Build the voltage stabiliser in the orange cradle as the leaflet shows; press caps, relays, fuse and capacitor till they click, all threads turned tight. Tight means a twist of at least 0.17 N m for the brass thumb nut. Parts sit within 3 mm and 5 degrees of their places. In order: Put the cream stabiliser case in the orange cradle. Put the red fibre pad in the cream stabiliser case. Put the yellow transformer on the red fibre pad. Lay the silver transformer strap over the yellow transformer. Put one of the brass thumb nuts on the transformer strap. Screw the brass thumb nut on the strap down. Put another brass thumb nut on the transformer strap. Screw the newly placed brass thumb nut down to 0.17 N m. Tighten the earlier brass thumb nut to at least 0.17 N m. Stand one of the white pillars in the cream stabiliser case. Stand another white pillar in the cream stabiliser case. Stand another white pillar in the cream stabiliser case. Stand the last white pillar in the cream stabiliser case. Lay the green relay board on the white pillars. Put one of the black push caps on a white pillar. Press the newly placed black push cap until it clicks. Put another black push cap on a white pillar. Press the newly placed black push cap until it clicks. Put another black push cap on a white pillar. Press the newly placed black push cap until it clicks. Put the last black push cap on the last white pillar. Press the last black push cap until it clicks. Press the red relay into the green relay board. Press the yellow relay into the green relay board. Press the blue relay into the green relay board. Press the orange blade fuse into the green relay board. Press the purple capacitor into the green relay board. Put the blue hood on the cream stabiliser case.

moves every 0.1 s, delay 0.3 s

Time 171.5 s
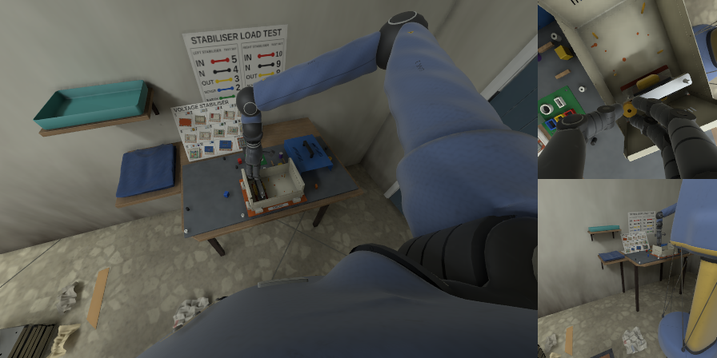C553 R484669386500600500475500403010t500483676i515516678m485514677e581540387 E483553

Rt500509497i500493498m500494498
Rt500499500i500501500m500501500
R499498498500496500500t500499500i500502500m500502500e499497500
R499499498500490500500t500498500i500503500m500503500
R499498499500480500500t500497499i500504500m500504500
R499498499500469500500t500494499i500506500m500508500
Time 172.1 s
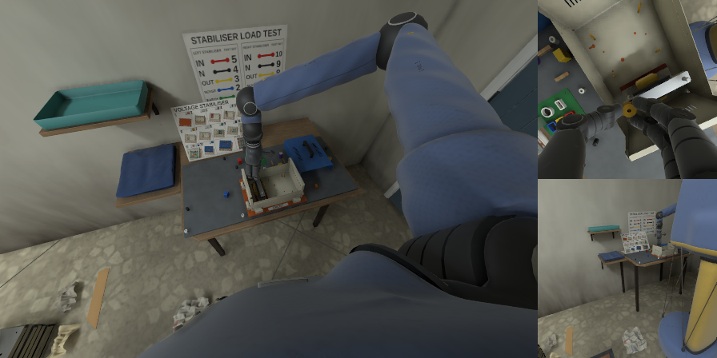C553 R484669386500600500474500403012t500481677i515517678m485515677e581540387 E483553

R499497499501460500500t500494500e497491500
R499497498501454500500t500496501m500505501
R499496498500452500500e497487499
R499498498499451500500e497489499
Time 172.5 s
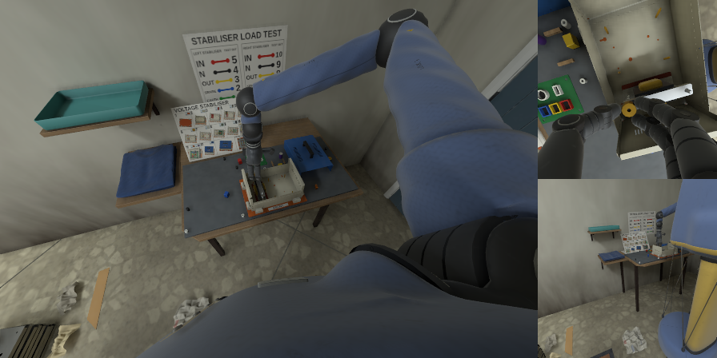C553 R484669386500600500502500400021t500477676i515522678m485520677e581538388 E483553

R499497499500451500500
R499498498500452500500
R500498497500451500500e496489499
R500498498500450500500
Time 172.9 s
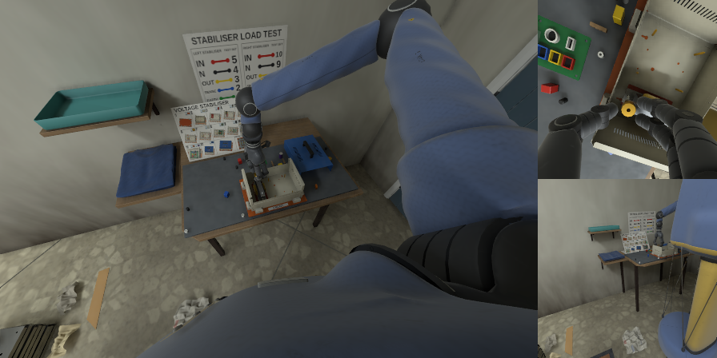C553 R484668386500600500566500425029t500473677i515525678m485525678e578532387 E483553

R499498498500452500500
R500499498500451500500e495490499
R500499498500451501500
R500500497500451500500e494489499
